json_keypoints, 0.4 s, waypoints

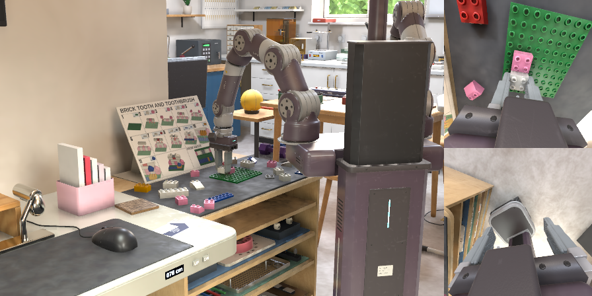R 313 -232 856, -1 0 -100, -33 -95 0, 94. L 383 374 763, 0 0 -100, -73 -68 0, 30. Base. Camera -1666 717 1319, 96 -16 -23, -16 -99 0
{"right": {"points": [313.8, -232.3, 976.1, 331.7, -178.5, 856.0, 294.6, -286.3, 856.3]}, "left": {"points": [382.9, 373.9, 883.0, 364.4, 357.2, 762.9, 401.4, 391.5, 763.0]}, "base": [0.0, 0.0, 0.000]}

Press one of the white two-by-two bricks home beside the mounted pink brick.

{"right": {"points": [313.7, -232.6, 976.1, 331.6, -178.6, 856.1, 294.5, -286.4, 856.2]}, "left": {"points": [382.9, 372.4, 872.5, 368.2, 359.2, 752.5, 397.9, 386.7, 752.6]}}
